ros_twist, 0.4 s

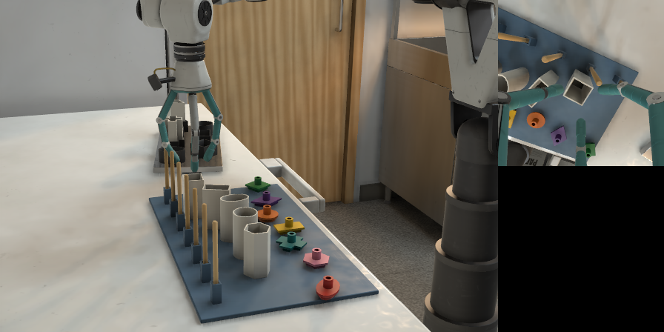R 570 -177 988, 0 0 -100, -17 -99 0, 57, tips 0 -35 200, 30 17 200, -31 18 199. Base. Camera 903 1022 1425, -33 -88 -34, -94 35 0

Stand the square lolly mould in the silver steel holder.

twist: {linear: {x: 0.001, y: 0.000, z: -0.002}, angular: {x: 0.00, y: 0.00, z: 0.00}}
gripper: {position: 0.058}
thumb: {thumb_x: 0.000, thumb_y: 0.000, thumb_z: 0.000}
index: {index_x: 0.000, index_y: 0.000, index_z: 0.000}
middle: {middle_x: 0.000, middle_y: 0.000, middle_z: 0.000}
cmd_vel: {linear: {x: 0.000, y: 0.000}, angular: {z: 0.000}}
